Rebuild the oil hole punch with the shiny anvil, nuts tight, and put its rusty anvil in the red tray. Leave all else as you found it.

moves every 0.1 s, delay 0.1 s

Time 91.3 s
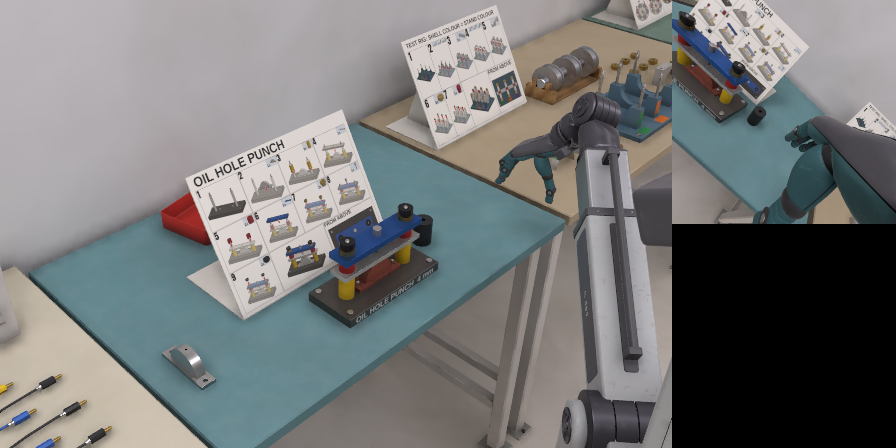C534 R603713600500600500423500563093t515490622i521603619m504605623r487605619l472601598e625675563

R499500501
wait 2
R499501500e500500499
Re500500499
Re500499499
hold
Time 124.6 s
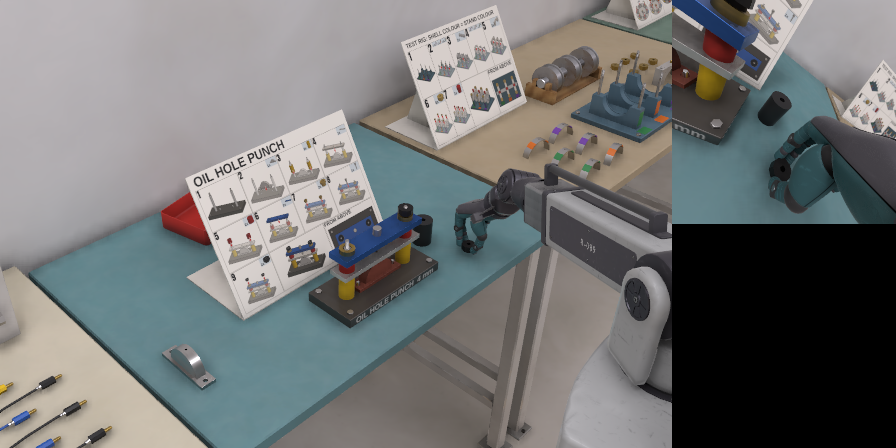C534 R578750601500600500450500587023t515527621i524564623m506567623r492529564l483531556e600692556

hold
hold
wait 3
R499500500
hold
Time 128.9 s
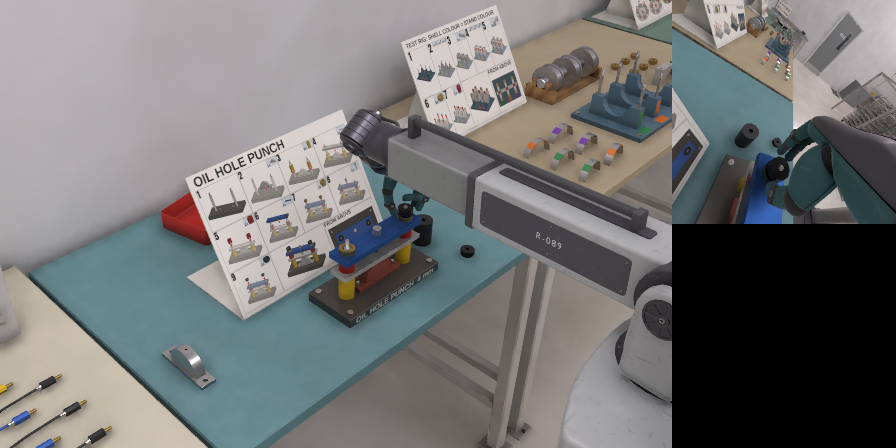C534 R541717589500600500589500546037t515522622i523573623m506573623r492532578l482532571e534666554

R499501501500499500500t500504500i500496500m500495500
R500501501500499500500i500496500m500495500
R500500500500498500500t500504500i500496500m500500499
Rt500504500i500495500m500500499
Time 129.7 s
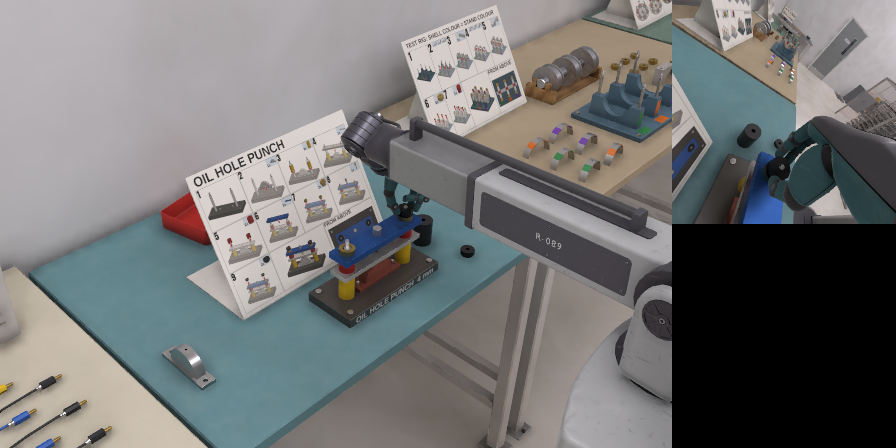C534 R541718589500600500586500550023t516529622i524567623m506567623r492531576l482532569e535667553

R500500500500487500500t503529487i498484495m500482493r500499496l502499496
R500500500500477501500t503533484i497483495m499480492r500499496l501499496
R500500500500472501500t503534484i497482495r500499496l501499496
R499500501500472500500t501537481i497480494m499479491r500499496l501499496
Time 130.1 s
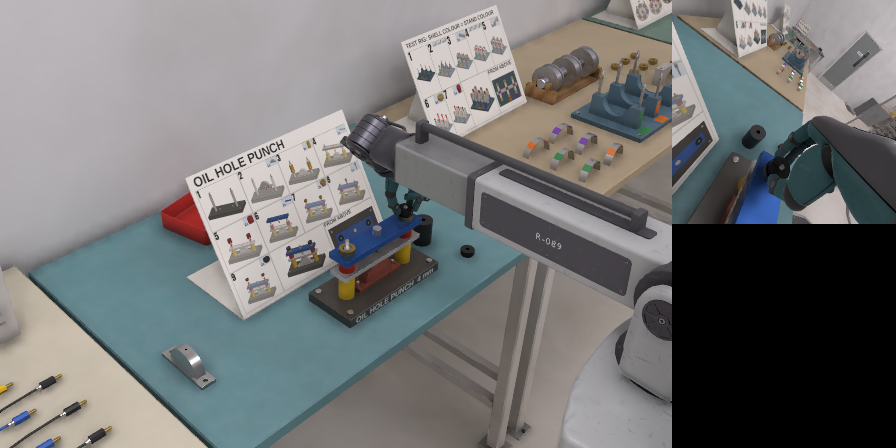C534 R541718589500600500573500568021t519529621i523566623m505565623r492530572l483530563e541666548

R499500501500482500500t500537480i498479493r500499496l501500497
Rr500499496l501500497
Rt498536480m503480490r500499496
R500500500
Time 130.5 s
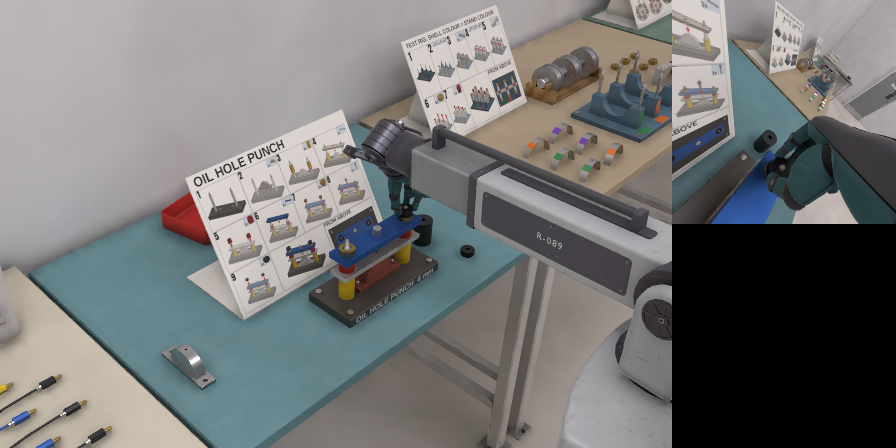C534 R541718589500600500557500582020t520530621i523566623m502564623r492529568l483530560e544666545

R500500500500496500500t497534482i497481494m502481491r500500496l500501499
R499500501500476501500t498532484i497483495m499482492
R500500500500455501500t498530486i497485496m499483493l500501499
R501500500500444501500t500529487i498486496
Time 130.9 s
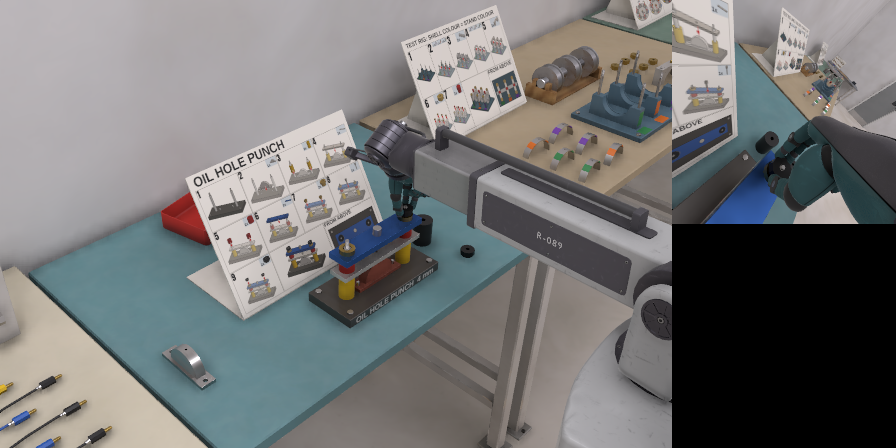C534 R541718589500600499538500592021t515529621i523565623m506566623r492529565l483531557e552666542

R501500500500442501500t499527488i498487496m500483493
R501500500501443501500
R501500501501444501500t500526489i498488497m499484494
R501500501500443501500
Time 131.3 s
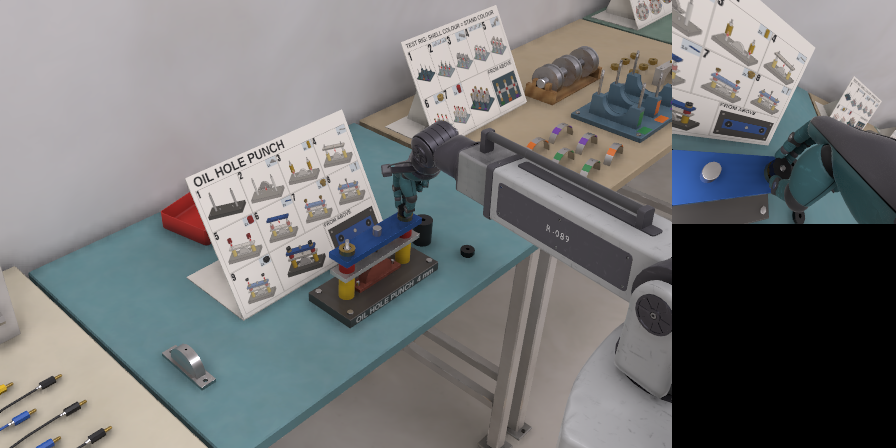C534 R541718589501600499468501595021t514529621i523565622m506567623r492529564l483531556e566666543

R501499502500442501500t501525489
R500499502500441502500t501525490
R500499503500444502500
R500499503499463501500
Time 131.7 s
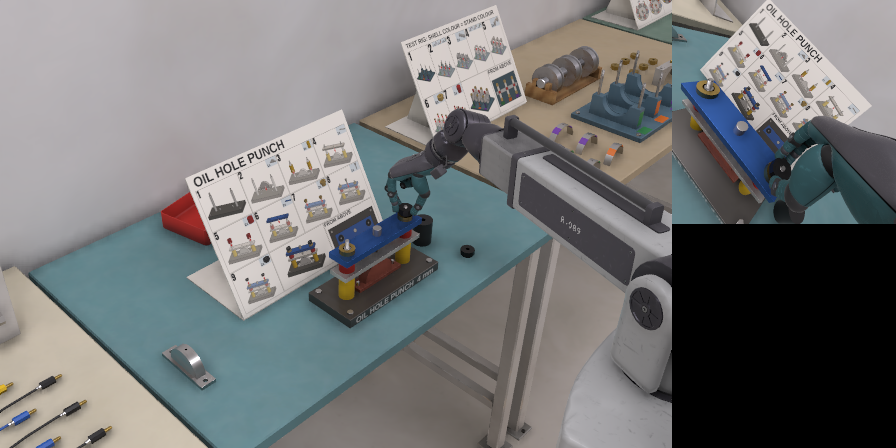C534 R541718588501600501409501541022t514529622i523564623m505566623r492529564l483531556e577666558

R499499503499484501500
R499499502
hold
Rt499521492i499492498m500489496
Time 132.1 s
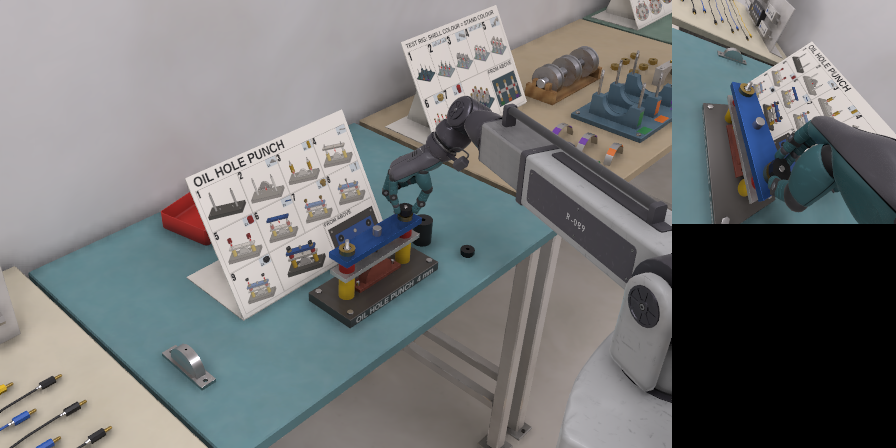C534 R541718589500600500400500508022t515528622i523564623m505566623r492529564l483531556e578667567

Rt499508498i500497500m500496499
R499499502500499500500t500499500i500501500m500501500r500499500
Rr500499500
R498500501t499500500r500501500
R492502501t499500500i500501500m500501500r500501500
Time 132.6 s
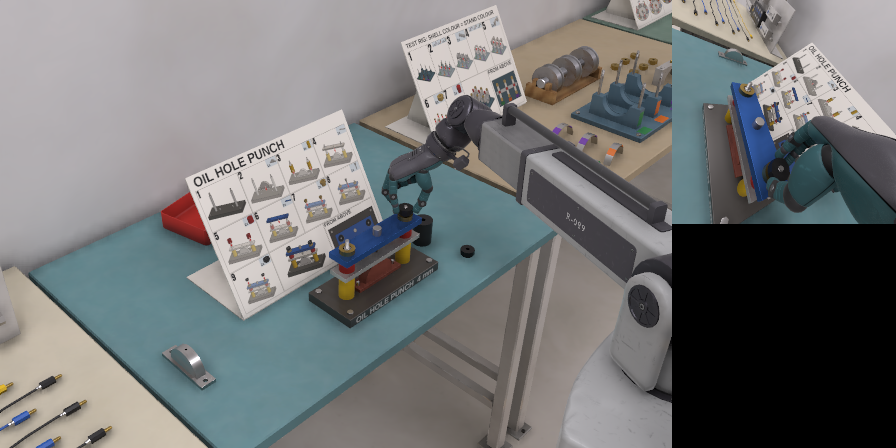C534 R541717589500600500400500507026t516525622i524566623m505567623r492528565l483531556e578666567

R485503502500501500500t499499500i500503500m500503500
R485503507500504500500t499497499i500507500m500506500r500500503l500500502
R489502514500506500500t499503498i500505500r499501507l500499506
R490502516500507500500t498510498i500503500m501503500r499501505l499501507
